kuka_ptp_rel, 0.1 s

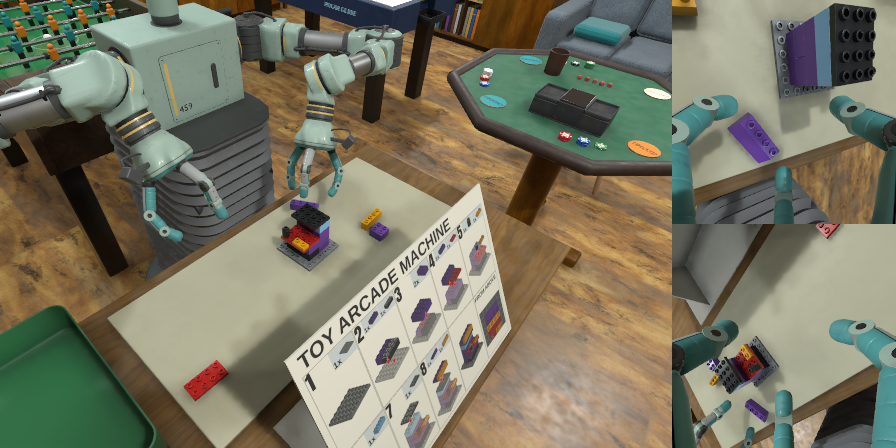R joints 114 63 -90 131 -127 95 29, 476 -256 186, 57 12 -82, -80 -17 -58, 87, tips 0 -52 147, 45 25 146, -44 25 147. L joints 93 33 -85 120 -121 79 6, 470 10 87, 25 -45 -86, 42 -75 51, 87, tips 0 52 147, 45 -26 147, -44 -26 147. Torso joints 244. Base. Camera 957 -500 656, -45 56 -69, 75 66 5

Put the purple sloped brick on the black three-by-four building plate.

R: GRIP(86.9)
L: PTP_REL {A1 -1.07, A2 -0.31, A3 -0.58, A4 1.28, A5 -1.95, A6 -0.33, A7 1.85}
L: GRIP(87.6)
